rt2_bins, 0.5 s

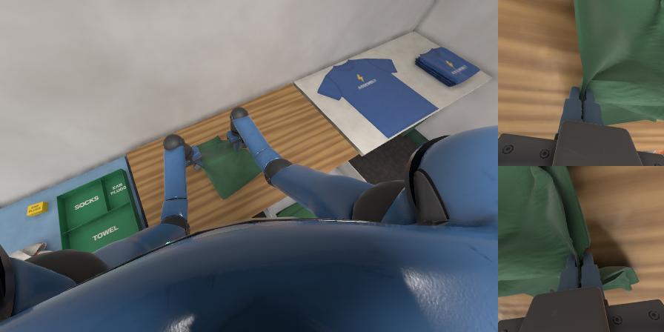R 590 -49 282, -4 11 -99, 31 -94 -12, 8. L 523 151 291, 6 -19 -98, 31 -93 20, 7. Base. Camera 91 -12 1083, 42 -9 -90, -20 -98 0

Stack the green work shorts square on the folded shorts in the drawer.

0 127 127 140 130 125 127 244 128 129 132 128 124 128 240 128 128 128
